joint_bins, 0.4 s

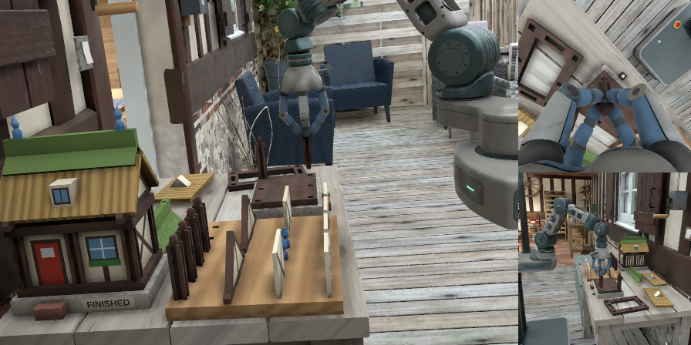R joints 70 -33 27 96 0 58 -125, 443 -402 166, -1 1 -100, 3 100 1, 14, tips 0 -16 157, 16 0 157, 0 17 157, -17 0 156. Torso joints 585. Base. Camera 459 1105 460, 7 -96 -25, -99 -5 -10

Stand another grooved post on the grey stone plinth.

128 128 129 128 127 127 126 1 128 128 128 128 128 128 128 128 128 128 128 128 128 128 128 128
